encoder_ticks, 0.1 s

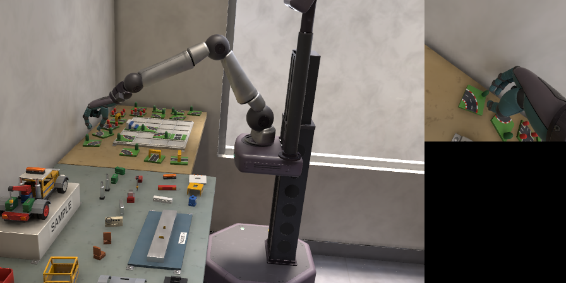R joints -13 36 4 79 -35 21 39, 716 163 68, 20 -1 -98, 98 6 20, 20, tips 15 29 124, 24 64 126, 6 64 125, -10 40 66, -21 39 60. Torso joints 493. Base. Camera 196 1762 623, 3 -94 -34, -100 -6 6
1896,2452,2090,2943,1655,2292,2495,20,15,29,124,24,64,126,6,64,125,-10,40,66,-21,39,60,493,0,0,2048

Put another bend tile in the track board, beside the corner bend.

1815,2504,1992,2892,1594,2304,2663,20,15,29,124,24,64,126,6,64,125,-10,41,65,-21,39,60,493,0,0,2048
